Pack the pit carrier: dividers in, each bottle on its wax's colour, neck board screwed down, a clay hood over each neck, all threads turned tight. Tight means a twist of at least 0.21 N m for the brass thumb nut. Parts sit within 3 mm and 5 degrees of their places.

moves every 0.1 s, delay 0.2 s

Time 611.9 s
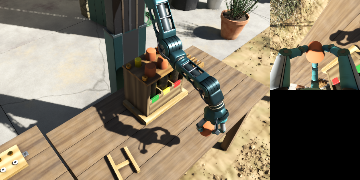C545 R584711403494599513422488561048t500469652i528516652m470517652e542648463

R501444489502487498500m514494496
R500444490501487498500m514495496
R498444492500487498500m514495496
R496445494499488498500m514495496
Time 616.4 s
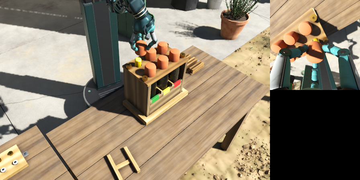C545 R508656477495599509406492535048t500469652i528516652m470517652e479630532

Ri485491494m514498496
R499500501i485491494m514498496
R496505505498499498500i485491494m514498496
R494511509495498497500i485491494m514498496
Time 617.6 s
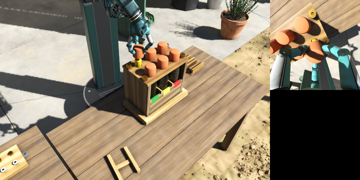C545 R505665481499600501405499533048t500469652i528516652m470517652e475642541

R500500500t501508498i486490495m514498497
R500507500499500499500i485490494m514498496
R499514500i485490494m514498496
R499521500t501508497i485490494m514498496
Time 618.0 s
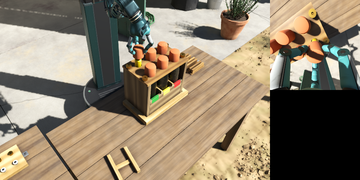C545 R505666481499600500405499533048t500469652i528516652m470517652e475642541

R500524500t501508497i485490494m514498496
R500523500t501508497i485490494m514499496
R500519500i486490494m514499496
R500513500i486490494m514499496
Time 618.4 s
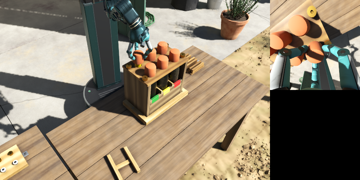C545 R505675481500600500405500533048t500469652i528516652m470517652e474646545

R500508501i485490494m514499496
R500504501t501508498i485490494m514499497
R500501500t501508498i485490495m514499497
Rt501508498i486490495m514499497
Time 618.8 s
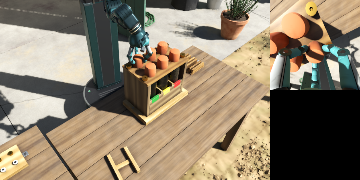C545 R505679481500600500405500533048t500469652i528516652m470517652e473647546

Ri486490494m514499496
Ri485490494m514499497
Rt500506498i489492496m510498498
Rt500502499i496497499m504500499
Rt500499500i501500500m499500500
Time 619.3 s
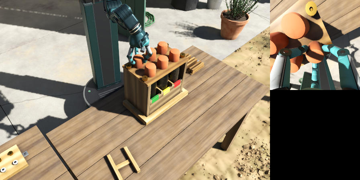C545 R505679481500600500405500533049t500469652i528516652m470518652e473647546

Rt500499500i501501500m499501500
Rt500498500i501501500m498501500
Rt500498500i502501500m498501500
Rt500497500i503502500m497502500
Rt500496500m498501500
Rm499500500
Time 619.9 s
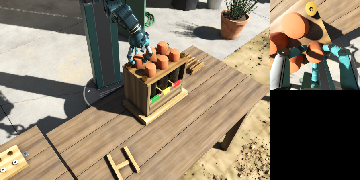C545 R505679481500600500405500533056t500465652i531518653m467519652e473647546

Rm501499500
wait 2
R500498500
R500491500
R500481500t500497500i503502499m498501500
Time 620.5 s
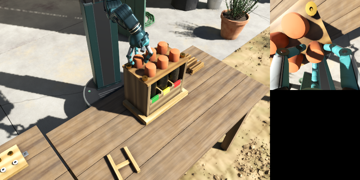C545 R505679481500600500405500533059t500462652i533519653m467519652e473647546

R500470500t500491500i508504499m493504500
R500461500t500486500i512507500m488507500
R500456500t500483500i515509500m485509500
R500456500t500482500i516509500m484509500
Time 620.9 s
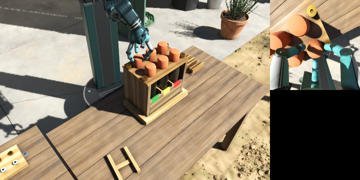C545 R505670481500600500405500533068t500457652i537521652m464521652e474643542

R500466500t500482500i517510500m483510500
R500477500t500485500i517510500m483510500
R500489501t500483500i516509500m483510500
R500496500t500486501i515508500m485509500
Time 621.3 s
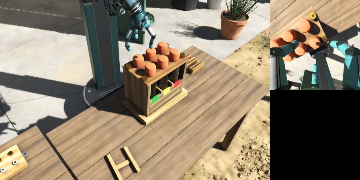C545 R505654481500600500406500533112t500435653i556532653m444532653e476637537

hold
Rt500494500
Rt500495499
Rt500497499
